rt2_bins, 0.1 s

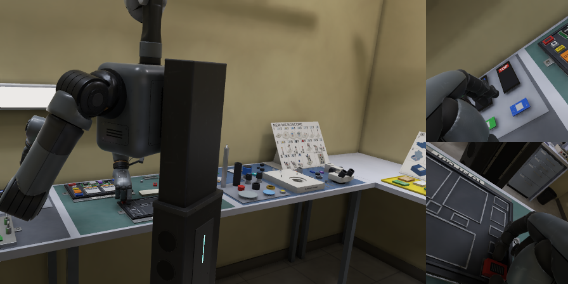R 316 -209 12, 2 0 -100, -72 69 -2, 9, tips 17 28 106, 25 62 109, 6 45 63, -13 42 57. L 488 56 150, 0 0 -100, -93 37 0, 96, tips 17 13 122, 29 -106 123, 6 -107 125, -18 -107 121. Base. Camera -625 851 588, 46 -86 -21, -87 -48 8

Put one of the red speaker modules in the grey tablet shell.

0 128 128 128 128 128 128 220 128 128 128 128 129 128 128 128 128 128 128 128 128 128 128 128 128 128 0 128 128 128 128 128 128 128 128 128 128 128 128 128 128 128
